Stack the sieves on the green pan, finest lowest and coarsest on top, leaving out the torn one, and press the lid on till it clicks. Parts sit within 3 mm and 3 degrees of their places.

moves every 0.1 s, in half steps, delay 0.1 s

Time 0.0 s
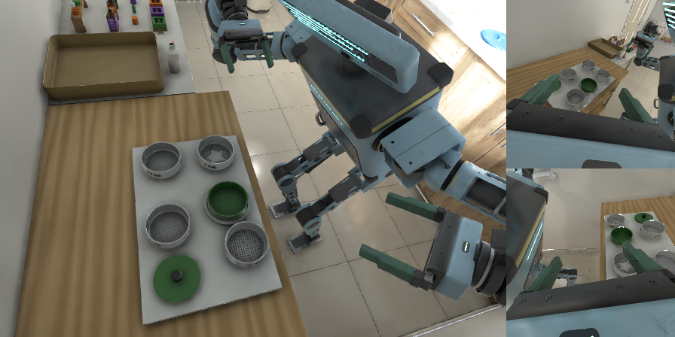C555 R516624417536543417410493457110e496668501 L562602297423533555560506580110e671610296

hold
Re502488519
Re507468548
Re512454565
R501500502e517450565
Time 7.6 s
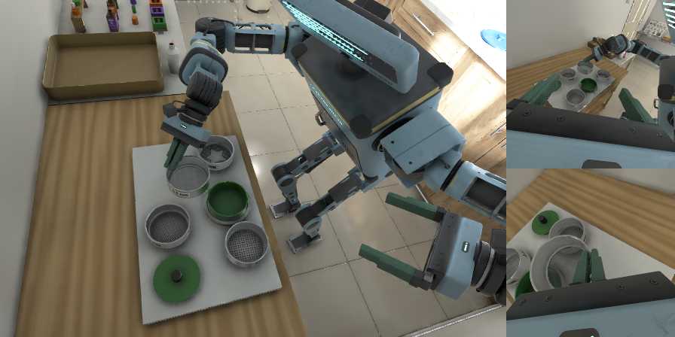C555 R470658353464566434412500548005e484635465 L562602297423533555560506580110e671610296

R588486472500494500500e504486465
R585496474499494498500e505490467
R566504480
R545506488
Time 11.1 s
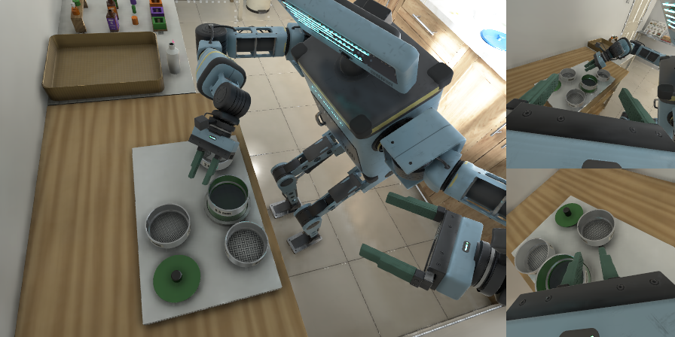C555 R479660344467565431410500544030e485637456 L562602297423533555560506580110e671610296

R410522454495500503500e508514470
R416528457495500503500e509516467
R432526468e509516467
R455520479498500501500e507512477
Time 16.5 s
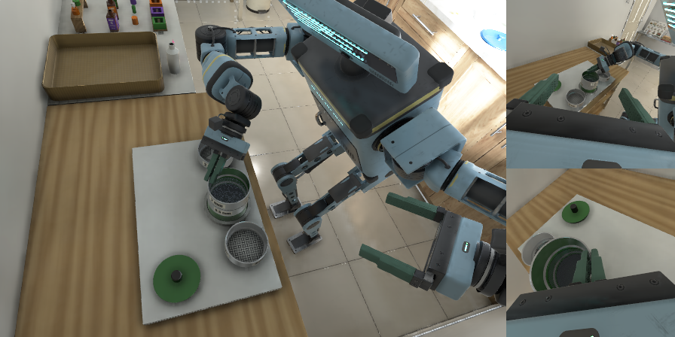C555 R491661347466562429410500544005e485638459 L562602297423533555560506580110e671610296

hold
hold
hold
R500498500
R501490502
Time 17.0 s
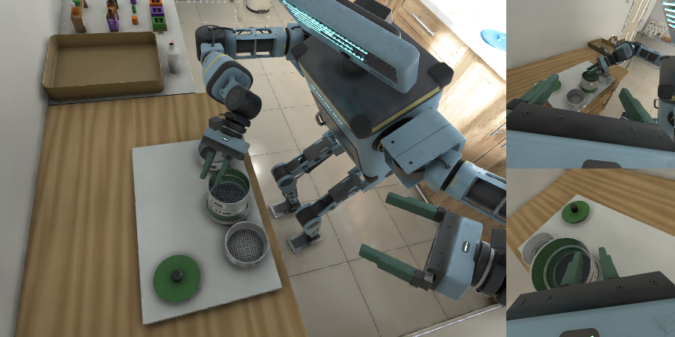C555 R491661347466562429410500544030e485638459 L562602297423533555560506580110e671610296

R503474507
R508462507e499470503
R516456501500498500500
R532460483500496500500
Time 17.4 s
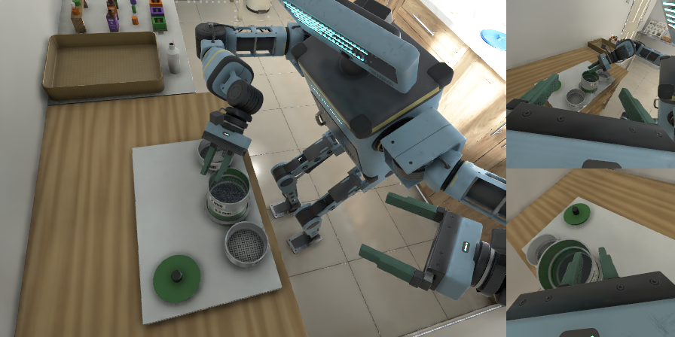C555 R493655349466562429410500544030e485633459 L562602297423533555560506580110e671610296

R551468459500496500500
R566482438500494500500
R572492431500492500500e524484423
R572500431500492500500
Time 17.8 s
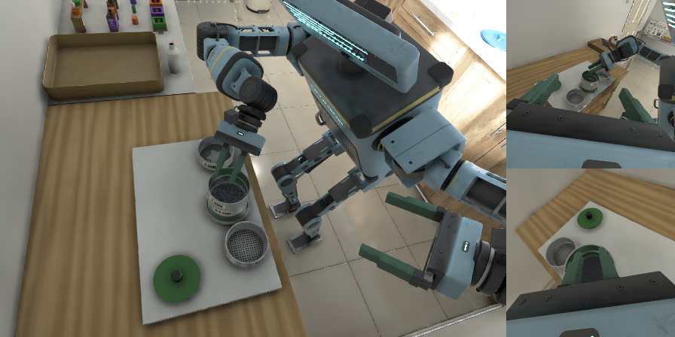C555 R504649339469562428408501540030e489629445 L562602297423533555560506580110e671610296

R572508431500492500500
R569518430500492500500
R566530434500492500500
R560544439500492500500
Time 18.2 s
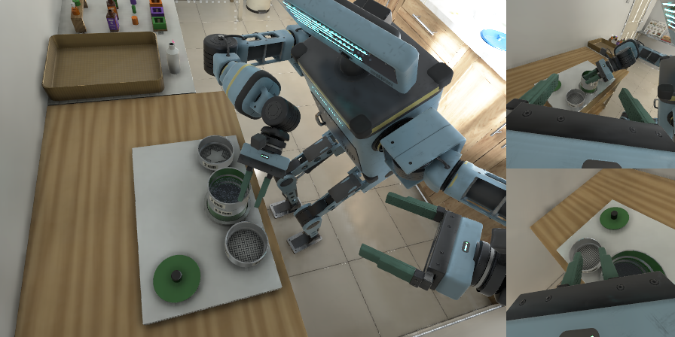C555 R519652324473562427406500534030e497631428 L562602297423533555560506580110e671611296

R553556447500492500500e533526452
R541556461e527526463
R525548477e517524479
R511532490499498498500
